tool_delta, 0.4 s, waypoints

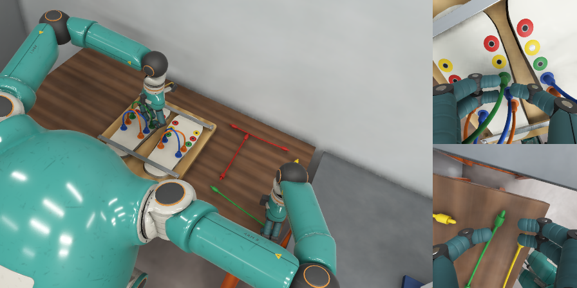R 290 944 510, 0 100 -2, -16 -2 -99, 32, tips 0 -25 129, 12 24 130, -12 24 131. L -66 919 836, 0 100 0, 61 0 -80, 11, tips 0 15 130, 12 -13 131, -12 -13 131. Base. Camera 1752, 12 76 64, 99 -15 0

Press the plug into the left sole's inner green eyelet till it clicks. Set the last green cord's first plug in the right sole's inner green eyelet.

R507496512500500500490t500506500i500495500m500495500 L499498500508500500490t500495500i500505500m500505500 B501499500
